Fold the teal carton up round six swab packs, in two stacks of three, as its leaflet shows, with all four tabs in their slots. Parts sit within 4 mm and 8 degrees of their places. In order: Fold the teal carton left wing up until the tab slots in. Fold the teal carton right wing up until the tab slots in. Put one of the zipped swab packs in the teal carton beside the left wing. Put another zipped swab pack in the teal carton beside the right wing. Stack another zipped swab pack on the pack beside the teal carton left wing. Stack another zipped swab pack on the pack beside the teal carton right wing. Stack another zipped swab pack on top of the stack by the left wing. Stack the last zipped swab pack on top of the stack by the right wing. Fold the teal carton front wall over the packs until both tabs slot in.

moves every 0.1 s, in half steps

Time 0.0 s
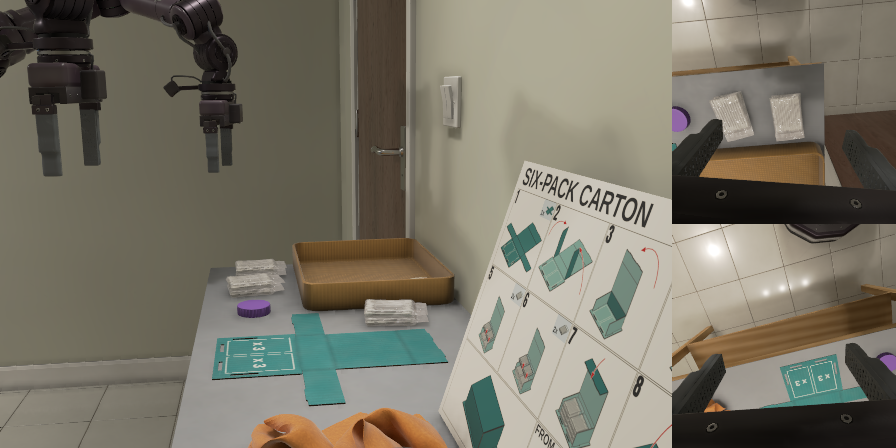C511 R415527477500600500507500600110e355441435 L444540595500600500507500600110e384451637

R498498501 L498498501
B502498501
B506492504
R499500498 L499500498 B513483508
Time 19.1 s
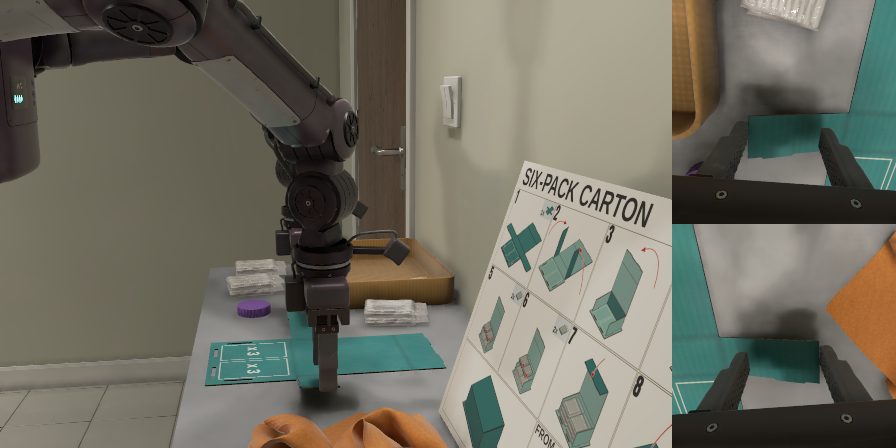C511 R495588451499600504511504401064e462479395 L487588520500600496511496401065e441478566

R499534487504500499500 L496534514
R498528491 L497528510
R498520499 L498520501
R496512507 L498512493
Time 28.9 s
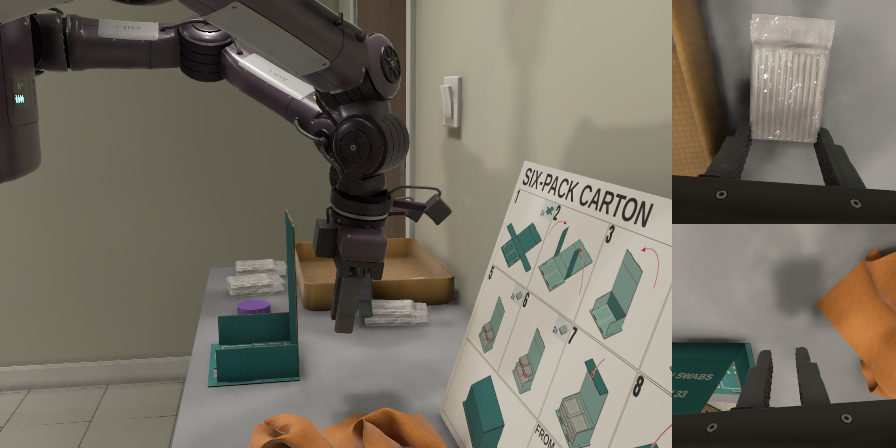C511 R500570449484598515513517402021e459471392 L511591525507600499491500400056e446485553

hold
hold
L498476501
L495450503
L485432502
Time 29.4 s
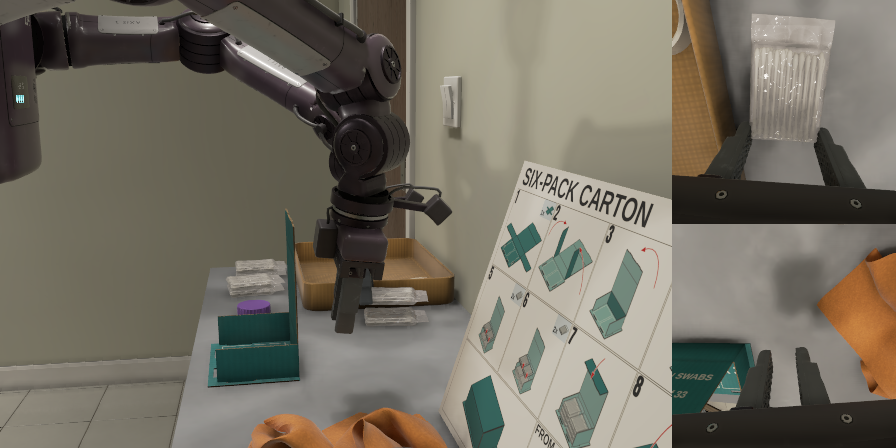C511 R500570449484598515513517402021e459471392 L511585525507600499491500400056e445481555

L469428500500498500500
L439446496500494500500
L411470492500492500500
L398488493499492502500
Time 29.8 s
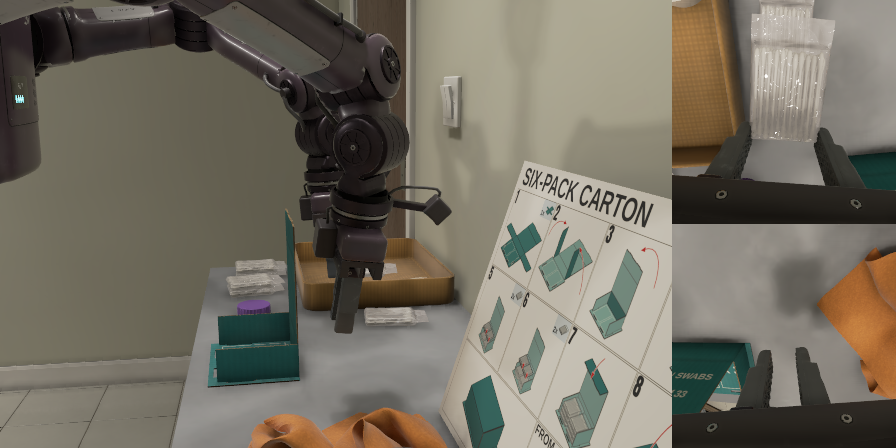C511 R500570449484598515513517402021e459471392 L499574524508600500495500400056e440472566

L394496492499492502500e476490543
L394498488499492502500e478492535
L394498486500492500500e478496534
L396498486500492500500e479498530
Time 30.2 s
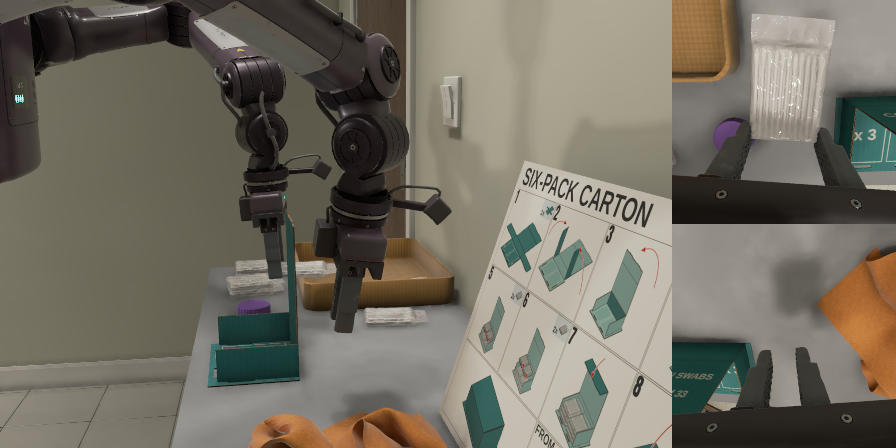C511 R500570449484598515513517402021e459471392 L476573521508600500501500400056e434470576

L396498486499492502500
L402496473499492502500
L414496452500492500500
L443498427502492501500
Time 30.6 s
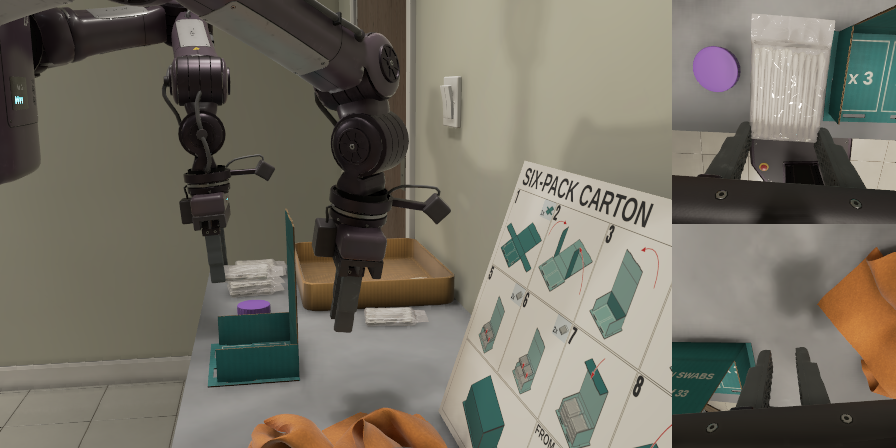C511 R499570449484598515513517402021e459472392 L453573512508600500508500400056e433471578

L471500407501492502500
L491508404499492502500e547510409
L499520413e539518419
L503526436498498499500e526524436
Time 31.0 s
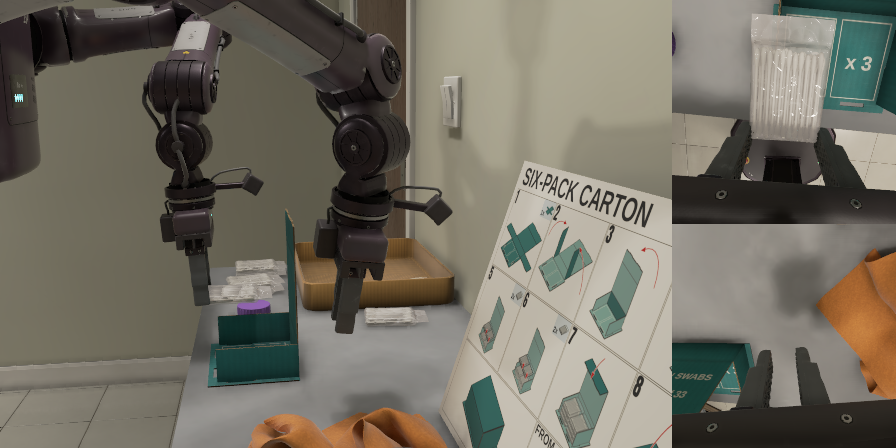C511 R500570448484598515513517402021e460471392 L451576492506600501513500401056e443474559

L503526459e515522459
L501514482e506514477
Le501506496
hold
